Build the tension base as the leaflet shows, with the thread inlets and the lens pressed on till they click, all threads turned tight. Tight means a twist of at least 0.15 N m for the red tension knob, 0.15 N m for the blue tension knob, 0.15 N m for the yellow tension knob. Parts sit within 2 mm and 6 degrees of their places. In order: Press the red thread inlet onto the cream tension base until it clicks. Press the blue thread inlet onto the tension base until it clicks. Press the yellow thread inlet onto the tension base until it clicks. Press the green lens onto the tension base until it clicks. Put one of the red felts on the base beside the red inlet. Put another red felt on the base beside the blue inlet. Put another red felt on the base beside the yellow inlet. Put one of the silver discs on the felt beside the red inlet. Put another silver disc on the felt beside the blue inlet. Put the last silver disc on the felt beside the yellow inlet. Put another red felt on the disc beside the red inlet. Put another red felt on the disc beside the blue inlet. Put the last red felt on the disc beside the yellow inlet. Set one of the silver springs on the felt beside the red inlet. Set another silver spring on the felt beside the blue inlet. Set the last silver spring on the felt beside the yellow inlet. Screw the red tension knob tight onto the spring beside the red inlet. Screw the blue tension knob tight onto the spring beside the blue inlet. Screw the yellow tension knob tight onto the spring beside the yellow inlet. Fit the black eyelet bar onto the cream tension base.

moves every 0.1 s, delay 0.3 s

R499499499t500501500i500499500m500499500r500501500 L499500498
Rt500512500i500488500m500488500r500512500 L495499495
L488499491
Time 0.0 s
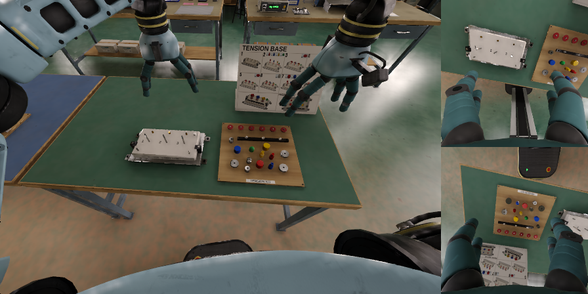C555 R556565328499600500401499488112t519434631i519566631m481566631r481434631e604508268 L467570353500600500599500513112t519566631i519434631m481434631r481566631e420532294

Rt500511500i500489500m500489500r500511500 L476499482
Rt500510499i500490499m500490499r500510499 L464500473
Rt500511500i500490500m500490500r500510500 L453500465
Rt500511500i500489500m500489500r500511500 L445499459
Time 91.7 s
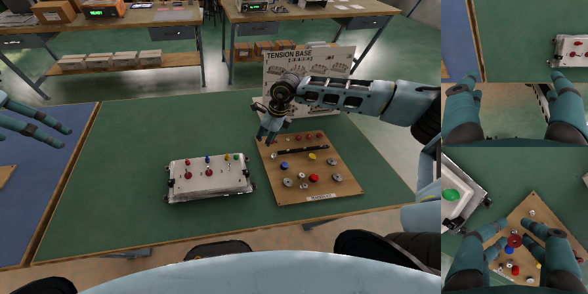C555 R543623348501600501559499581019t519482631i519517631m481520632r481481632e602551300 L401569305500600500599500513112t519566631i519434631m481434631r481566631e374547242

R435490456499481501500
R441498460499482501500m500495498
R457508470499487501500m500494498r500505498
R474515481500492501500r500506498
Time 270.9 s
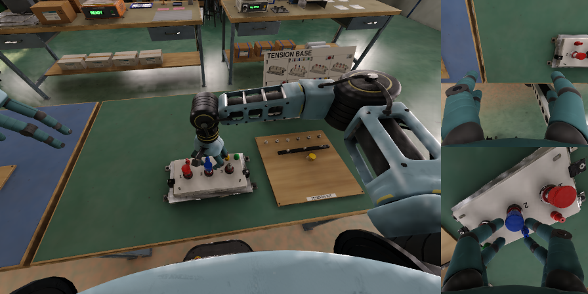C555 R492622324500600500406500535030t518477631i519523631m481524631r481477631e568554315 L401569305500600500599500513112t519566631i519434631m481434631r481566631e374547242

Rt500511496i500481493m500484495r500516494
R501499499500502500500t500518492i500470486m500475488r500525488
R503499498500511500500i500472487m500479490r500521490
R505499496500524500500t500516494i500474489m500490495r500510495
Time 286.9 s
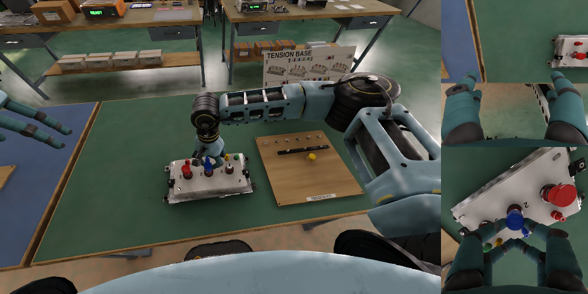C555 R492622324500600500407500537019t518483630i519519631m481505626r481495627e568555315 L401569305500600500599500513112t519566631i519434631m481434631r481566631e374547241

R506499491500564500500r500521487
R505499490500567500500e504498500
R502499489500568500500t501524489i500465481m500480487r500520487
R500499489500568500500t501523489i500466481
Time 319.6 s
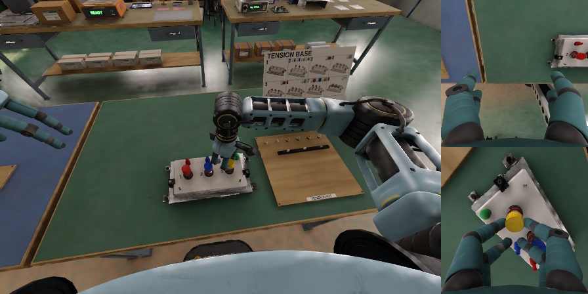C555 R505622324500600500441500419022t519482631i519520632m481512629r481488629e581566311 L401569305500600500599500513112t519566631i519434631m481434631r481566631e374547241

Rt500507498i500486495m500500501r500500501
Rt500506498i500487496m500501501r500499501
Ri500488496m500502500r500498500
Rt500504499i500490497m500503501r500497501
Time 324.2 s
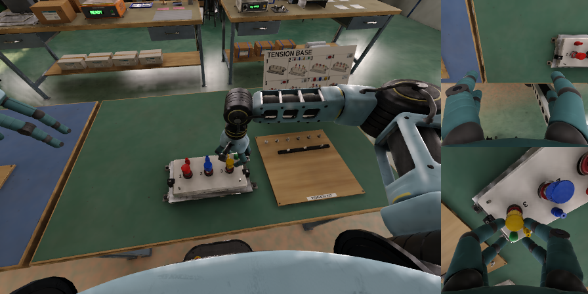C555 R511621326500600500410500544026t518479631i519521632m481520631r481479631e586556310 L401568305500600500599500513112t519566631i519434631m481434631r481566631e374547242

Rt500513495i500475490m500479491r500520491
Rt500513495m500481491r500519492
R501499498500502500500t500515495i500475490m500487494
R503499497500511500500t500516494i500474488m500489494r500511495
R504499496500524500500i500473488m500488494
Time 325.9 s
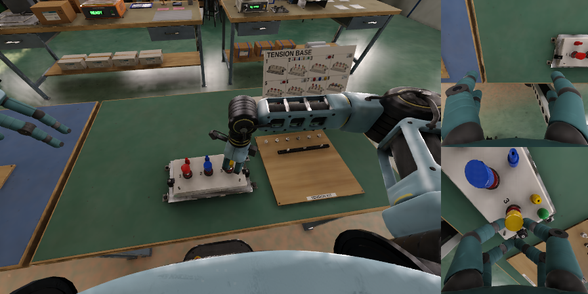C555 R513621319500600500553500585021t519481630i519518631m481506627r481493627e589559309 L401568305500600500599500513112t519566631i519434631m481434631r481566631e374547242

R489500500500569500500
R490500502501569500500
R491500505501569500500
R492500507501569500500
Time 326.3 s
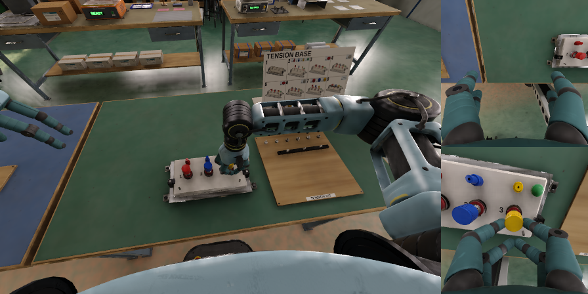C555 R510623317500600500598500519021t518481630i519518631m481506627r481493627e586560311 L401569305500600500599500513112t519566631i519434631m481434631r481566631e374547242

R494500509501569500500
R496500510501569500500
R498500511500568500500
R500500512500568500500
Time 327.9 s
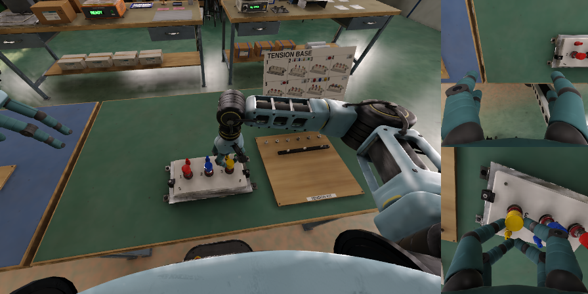C555 R507622326499600500409500459021t518482630i519519631m481505627r481493627e583567310 L401569305500600500599500513112t519566631i519434631m481434631r481566631e374547242

R502500499500499499500t500503499i500495498m500499499r500501499
R502500499500497499500t500499500i500501500m500501500r500499500
R501500498500492500500t500497500i500503500m500503500r500497500
R500500497500486500500t500495500i500504500m500504500r500495500
R498499496500474500500r500496500
R496499495500461500500t500499500m500504501r500496501
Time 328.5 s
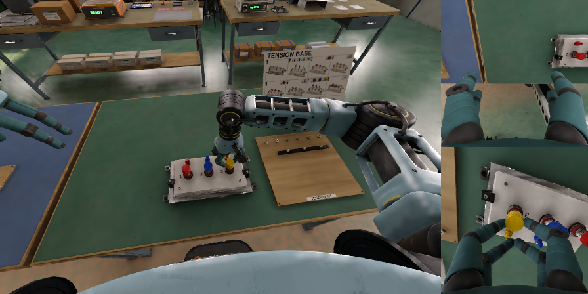C555 R507622326500600500409500458023t518481630i519521631m481506627r481492627e583567311 L401569305500600500599500513112t519566631i519434631m481434631r481566631e374547242

R495499493500447500500i500500499m500510502r500492502
R495499491500437500500t500500501m500511503r500491503
R497499489500432500500t500499501m500511503r500491503
R499499488500430500500r500493502
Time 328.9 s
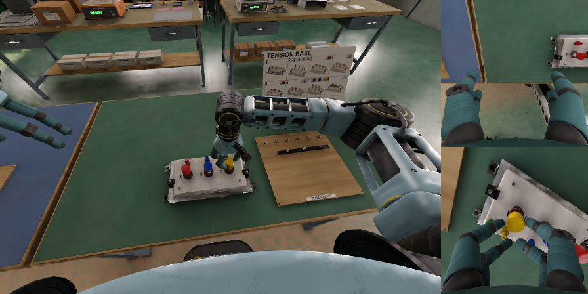C555 R506622325500600500424500434031t518477630i519525631m481510627r481488627e582566311 L401569305500600500599500513112t519566631i519434631m481434631r481566631e374547242

R502500488500430500500
R504499489500430500500m500502501e503493500
R506499490500430501500m500502500e505492499
R507499490500429500500i500500501e506492499
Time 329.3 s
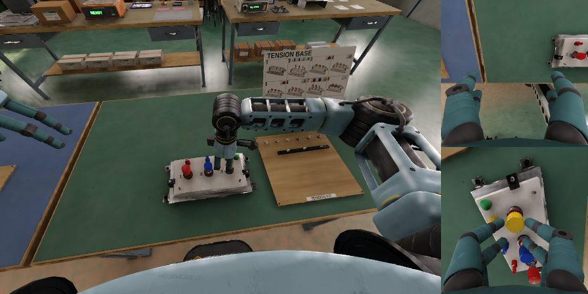C555 R505622322500600500494500400031t518477631i519524631m481521631r481479630e581565312 L401569305500600500599500513112t519566631i519434631m481434631r481566631e374547242

R509500492500429500500
R511500494500429500500
R512500497499429500500
R512499499500429500500
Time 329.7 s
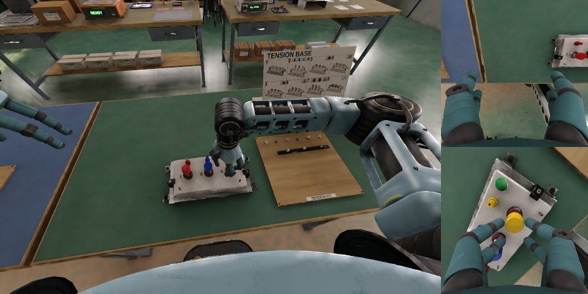C555 R506622318500600500572500430031t518477631i519524631m481524631r481477631e582563311 L401569305500600500599500513112t519566631i519434631m481434631r481566631e374547242

R512499502500430500500
R511499503500430500500
R510500505500429500500
R509500507500429500500e505493498
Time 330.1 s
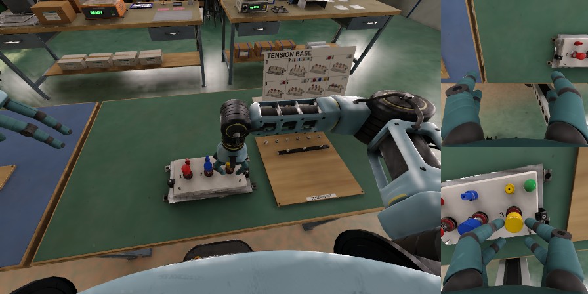C555 R510622317500600500599500510031t518477631i519524631m481524631r481477631e586561310 L401569305500600500599500513112t519566631i519434631m481434631r481566631e374547242

R507500509500429500500
R504499510500429500500
R502500510500429500500
R499500511500429500500
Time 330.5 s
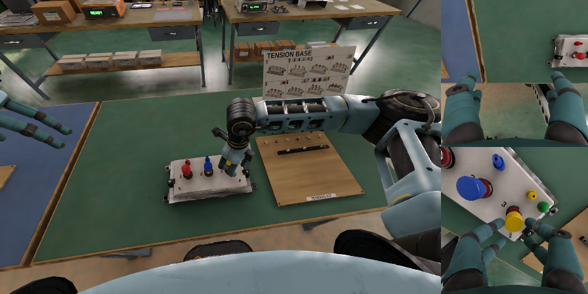C555 R513622319500600500557500582031t518477631i519524631m481524631r481477631e589559309 L401569305500600500599500513112t519566631i519434631m481434631r481566631e374547242

R497500510500429500500
R495499509500432500500
R495499506500441500500
R495499504500454500500
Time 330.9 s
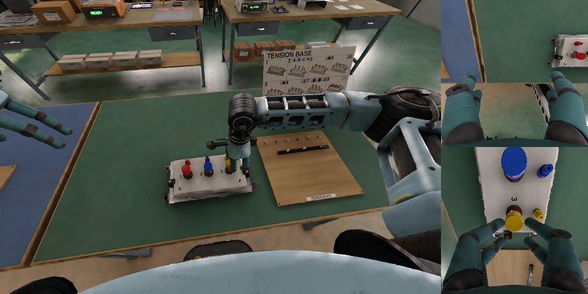C555 R514622323500600500474500597031t518477631i519524631m481524631r481477631e589558309 L401569305500600500599500513112t519566631i519434631m481434631r481566631e374547242

R497499501500472500500
hold
hold
hold
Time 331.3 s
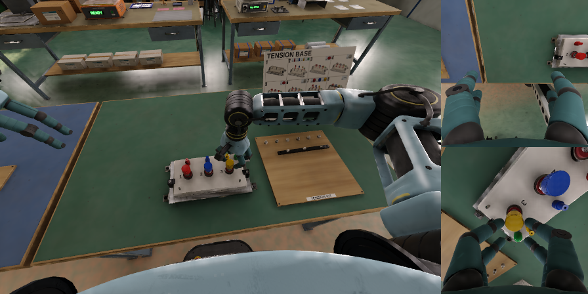C555 R512622326500600500416500554031t518477631i519524631m481524631r481477631e586558310 L401569305500600500599500513112t519566631i519434631m481434631r481566631e374547241

R501500500
Rt500505500i500494499m500495500r500505500
Rm500490500r500509500
Rt500505500i500494500r500506501
Rt501500500i500499500m500495500r500504500
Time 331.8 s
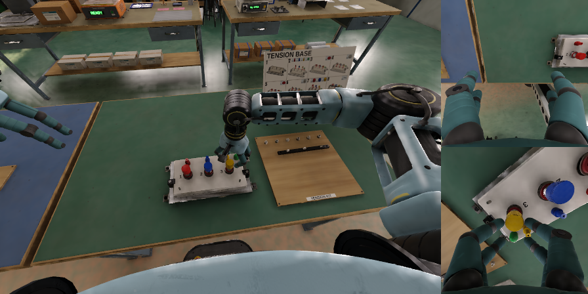C555 R511622326501600500410501544031t518477631i519524631m481524631r481477631e586558310 L401569305500600500599500513112t519566631i519434631m481434631r481566631e374547242

Rt500502500i500498500m500499500r500501500
Rt500514495i500480492m500483492r500518492
Rt500526488i500464480m500468480r500533480
Rt500531482i500456470m500462472r500539472
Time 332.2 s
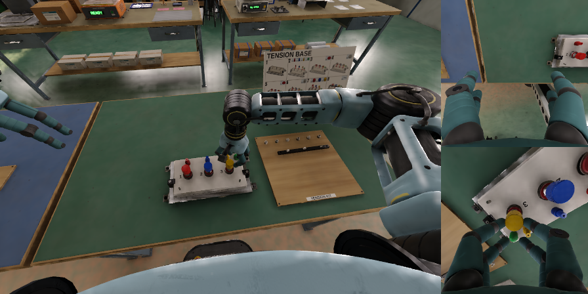C555 R511622326501600500410501545025t518479632i519521632m481516631r481483631e586558310 L401569305500600500599500513112t519566631i519434631m481434631r481566631e374547241

R501499498500502501500t500528484i500459473m500473480r500527480
R502499497500511501500t500528485i500460474m500473481r500527481e503497499
R503498496500523500500m500474482r500526482
R505498494500541500500t501527487
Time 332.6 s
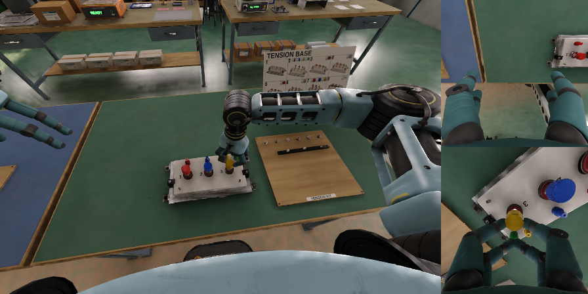C555 R511623326501600500411500545019t518483630i519518631m481505626r481495626e585558310 L401569305500600500599500513112t519566631i519434631m481434631r481566631e374547241

R506498492500555500500i500460475
R505499490500564500500
R504499489499567500500
R501499488500568500500t500526487i500462477m500475483r500525483
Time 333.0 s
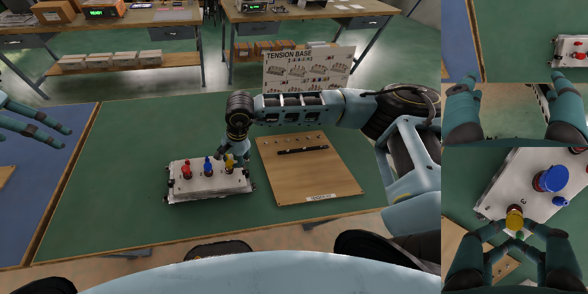C555 R512623325500600500430500571019t518483630i519518631m481505626r481495626e587557310 L401569305500600500599500513112t519566631i519434631m481434631r481566631e374547241

R499499488500569500500e500500500
R496499489500569500500i500463478m500476484r500524484e498501501
R495499491500569500500t501525488
R493499492500568500500
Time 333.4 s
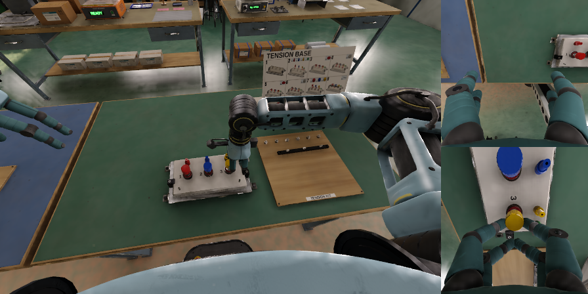C555 R514623322500600500502500600019t518483630i519518631m481505626r481495626e589559309 L401569305500600500599500513112t519566631i519434631m481434631r481566631e374547242

R492499494500568500500m500477484
R490499497500569501500
R490499499501569501500
R490499501501569500500
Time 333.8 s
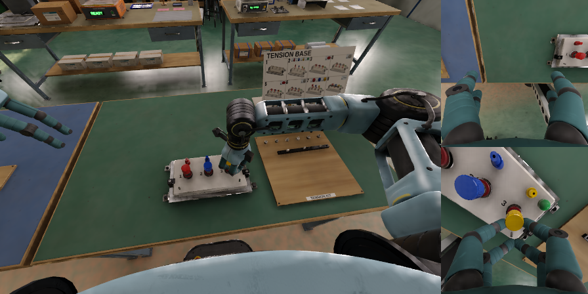C555 R512622318501600500575500566019t518482630i519518631m481505626r481495627e588559310 L401568305500600500599500513112t519566631i519434631m481434631r481566631e374547242

R490499504501569500500e489502504
R491499506500569500500
R493499508501569500500
R495499510501568500500
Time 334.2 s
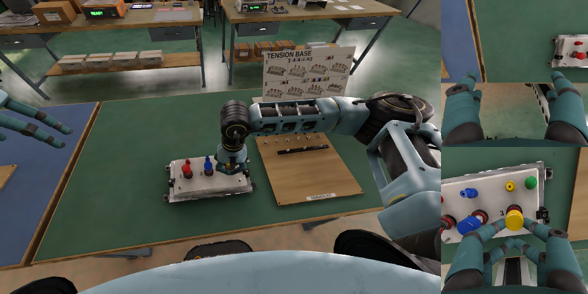C555 R508623317500600500599500489019t518483630i519518631m481505626r481495627e585562311 L401569305500600500599500513112t519566631i519434631m481434631r481566631e374547242

R497499511501568500500
R499499512501568500500
R501499512500569500500
R504499512500569500500i500463478m500477485r500523485
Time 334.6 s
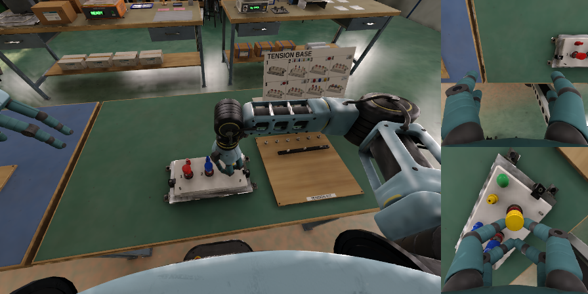C555 R505623319500600500560500420019t518483630i519518631m481505626r481495627e582563312 L401569305500600500599500513112t519566631i519434631m481434631r481566631e375547242

R506499511500568499500e500501500
R508499509501563499500
R509499507501558499500
R509499505500550500500
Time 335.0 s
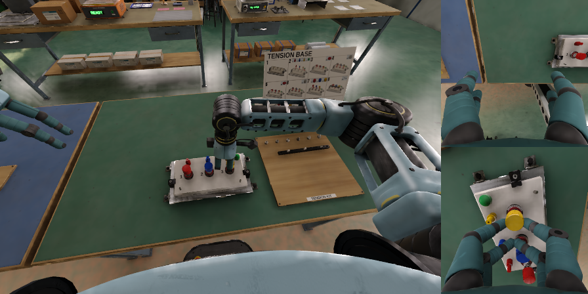C555 R504623323499600500481499402019t518483630i519518631m481505626r481495627e581566311 L401569305500600500599500512112t519566631i519434631m481434631r481566631e375547242

R508499503500542500500
R507499502500533499500t501524489m500478485
R507499500500526499500
R506499498500517500500t502522490i499465480m500478486r500522486
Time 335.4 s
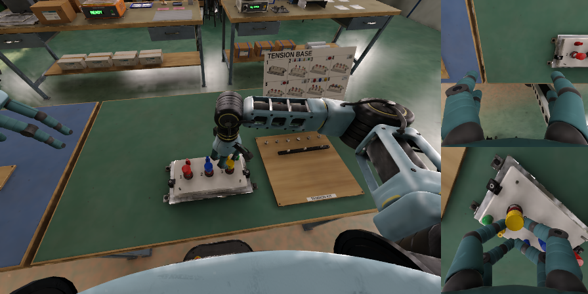C555 R506623325499600500425500434019t517483630i519518631m481505627r481495627e582566311 L401569305500600500599500512112t519566631i519434631m481434631r481566631e374547241

hold
Rt503521490i499465480m500480487r500521487
Ri499466481
R502499497499501499500t502521491i499466481m500480488r500520488
